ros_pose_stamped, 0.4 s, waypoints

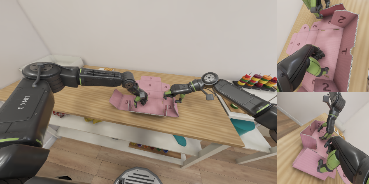R 503 -132 67, 0 26 -97, 3 97 26, 32, tips 16 15 108, 15 81 111, 6 44 74, -10 40 66, -21 39 59. L 485 56 23, -14 15 -98, -67 71 21, 41, tips 15 -19 124, 21 -75 125, 4 -76 125, -12 -76 122, -28 -78 109. Base. Head 8 43. Camera 101 11 496, 73 10 -68, 14 -99 0
right_pose: {position: {x: 0.5031, y: -0.1321, z: 0.0674}, orientation: {x: 0.015, y: 0.992, z: 0.129, w: 0.000}}
right_gripper: {position: 0.0318}
right_thumb: {thumb_x: 0.0155, thumb_y: 0.0154, thumb_z: 0.1084}
right_index: {index_x: 0.0152, index_y: 0.0807, index_z: 0.1106}
right_middle: {middle_x: 0.0062, middle_y: 0.0439, middle_z: 0.0743}
right_ring: {ring_x: -0.0097, ring_y: 0.0405, ring_z: 0.0661}
right_little: {little_x: -0.0209, little_y: 0.0393, little_z: 0.0592}
left_pose: {position: {x: 0.4849, y: 0.0563, z: 0.0229}, orientation: {x: 0.366, y: -0.925, z: -0.096, w: 0.040}}
left_gripper: {position: 0.0415}
left_thumb: {thumb_x: 0.0152, thumb_y: -0.0189, thumb_z: 0.1243}
left_index: {index_x: 0.0214, index_y: -0.0749, index_z: 0.1252}
left_middle: {middle_x: 0.0041, middle_y: -0.0758, middle_z: 0.1253}
left_ring: {ring_x: -0.0125, ring_y: -0.0757, ring_z: 0.1218}
left_little: {little_x: -0.0275, little_y: -0.0776, little_z: 0.1093}
base: {forward: 0.0000, left: 0.0000, turn_left: 0.000}
head: {pan: 0.138, tilt: 0.751}

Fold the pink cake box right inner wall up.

right_pose: {position: {x: 0.5068, y: -0.1607, z: 0.1035}, orientation: {x: 0.015, y: 0.991, z: 0.131, w: 0.000}}
right_gripper: {position: 0.0332}
right_thumb: {thumb_x: 0.0166, thumb_y: 0.0138, thumb_z: 0.1098}
right_middle: {middle_x: 0.0063, middle_y: 0.0433, middle_z: 0.0749}
right_ring: {ring_x: -0.0099, ring_y: 0.0405, ring_z: 0.0662}
right_little: {little_x: -0.0211, little_y: 0.0393, little_z: 0.0595}
left_pose: {position: {x: 0.4821, y: 0.0588, z: 0.0079}, orientation: {x: 0.368, y: -0.922, z: -0.114, w: 0.044}}
left_gripper: {position: 0.0541}
left_thumb: {thumb_x: 0.0153, thumb_y: -0.0188, thumb_z: 0.1243}
left_index: {index_x: 0.0223, index_y: -0.1007, index_z: 0.1243}
left_middle: {middle_x: 0.0041, middle_y: -0.0768, middle_z: 0.1258}
left_ring: {ring_x: -0.0125, ring_y: -0.0761, ring_z: 0.1217}
left_little: {little_x: -0.0275, little_y: -0.0774, little_z: 0.1094}
base: {forward: 0.0002, left: -0.0001, turn_left: 0.000}
head: {pan: 0.137, tilt: 0.750}
